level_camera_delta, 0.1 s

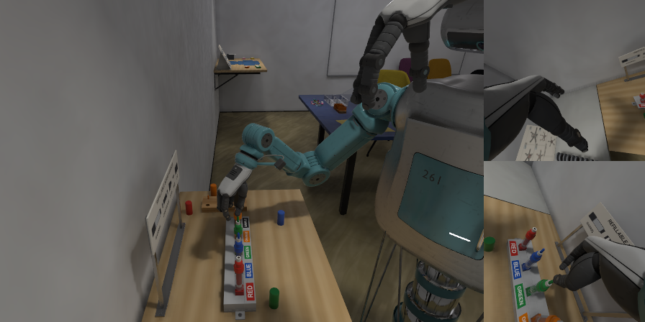R -27 489 691, 0 100 -1, -76 -1 -65, 6, tips 15 32 124, 15 62 125, 6 44 74. L 189 82 382, 0 100 0, 85 0 53, 96, tips 15 12 123, 21 -106 124, 4 -106 125. Base. Camera 1465, 0 43 90, 100 1 0

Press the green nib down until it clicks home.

R502509502500500500499t500500500i500500500m500500500 L500500500 B500500500
